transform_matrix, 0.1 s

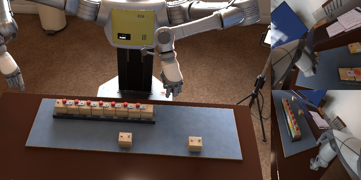R 559 -449 182, 0 0 -100, 76 65 0, 39, tips 13 13 128, 16 89 129, 6 47 80, -11 43 71. L 586 177 199, 2 0 -100, -91 -42 -1, 0, tips 22 -47 87, 19 -51 134, 7 -47 80, -11 -43 72. Base. Camera 1442 103 1116, -69 -5 -72, -7 100 1
right matrix: -0.646 0.763 0.000 0.559 0.763 0.646 0.003 -0.449 0.002 0.002 -1.000 0.182; gripper: 0.039; thumb: 0.013 0.013 0.128; index: 0.016 0.089 0.129; middle: 0.006 0.047 0.080; ring: -0.011 0.043 0.071
left matrix: 0.419 -0.908 0.016 0.586 -0.908 -0.419 -0.001 0.177 0.008 -0.014 -1.000 0.199; gripper: 0.000; thumb: 0.022 -0.047 0.087; index: 0.019 -0.051 0.134; middle: 0.007 -0.047 0.080; ring: -0.011 -0.043 0.072
base: 0.000 0.000 0.000

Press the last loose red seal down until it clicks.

right matrix: -0.646 0.763 0.000 0.559 0.763 0.646 0.003 -0.449 0.002 0.002 -1.000 0.181; index: 0.017 0.089 0.129; ring: -0.010 0.043 0.071
left matrix: 0.426 -0.905 0.000 0.590 -0.905 -0.426 0.000 0.185 0.000 0.001 -1.000 0.201; thumb: 0.023 -0.047 0.087; index: 0.018 -0.051 0.134
